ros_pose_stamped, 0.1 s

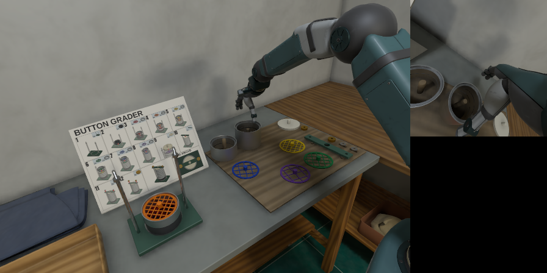R 677 -329 155, 0 0 -100, 87 -49 -1, 96, tips 15 -25 116, 21 119 116, 4 120 117. Base. Camera 177 376 586, 63 -58 -51, -72 -68 -11
pose: {position: {x: 0.6771, y: -0.3292, z: 0.1554}, orientation: {x: -0.863, y: -0.505, z: 0.001, w: 0.003}}
gripper: {position: 0.0960}
thumb: {thumb_x: 0.0153, thumb_y: -0.0251, thumb_z: 0.1156}
index: {index_x: 0.0215, index_y: 0.1187, index_z: 0.1160}
middle: {middle_x: 0.0038, middle_y: 0.1197, middle_z: 0.1171}
base: {forward: 0.0000, left: 0.0000, turn_left: 0.000}

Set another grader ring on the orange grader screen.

pose: {position: {x: 0.6773, y: -0.3389, z: 0.1353}, orientation: {x: -0.865, y: -0.501, z: 0.002, w: -0.002}}
thumb: {thumb_x: 0.0152, thumb_y: -0.0258, thumb_z: 0.1158}
index: {index_x: 0.0214, index_y: 0.1183, index_z: 0.1157}
middle: {middle_x: 0.0037, middle_y: 0.1197, middle_z: 0.1171}
